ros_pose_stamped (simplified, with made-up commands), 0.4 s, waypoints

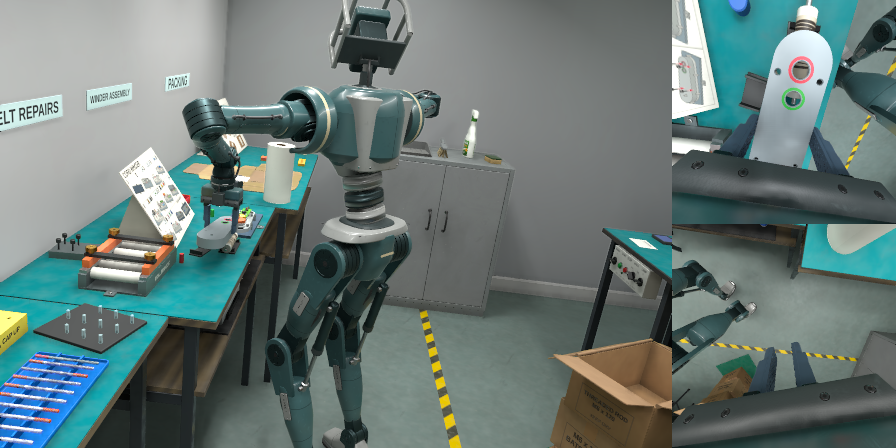R 339 -299 245, 0 0 -100, 87 -50 0, 22. L 224 339 94, -1 0 -100, -82 -57 0, 69. Base. Camera -1048 1338 644, 61 -73 -30, -74 -67 12
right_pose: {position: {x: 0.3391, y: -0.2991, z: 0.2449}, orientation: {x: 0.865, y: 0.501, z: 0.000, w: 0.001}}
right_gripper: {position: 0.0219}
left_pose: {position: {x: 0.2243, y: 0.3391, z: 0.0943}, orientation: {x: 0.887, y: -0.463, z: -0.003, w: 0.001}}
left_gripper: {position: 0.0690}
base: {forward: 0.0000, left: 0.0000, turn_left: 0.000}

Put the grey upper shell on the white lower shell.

right_pose: {position: {x: 0.3394, y: -0.2990, z: 0.2446}, orientation: {x: 0.865, y: 0.501, z: 0.000, w: 0.001}}
left_pose: {position: {x: 0.3209, y: 0.2208, z: 0.1057}, orientation: {x: 0.897, y: -0.443, z: 0.002, w: 0.002}}
left_gripper: {position: 0.0602}
base: {forward: -0.0001, left: 0.0002, turn_left: 0.000}
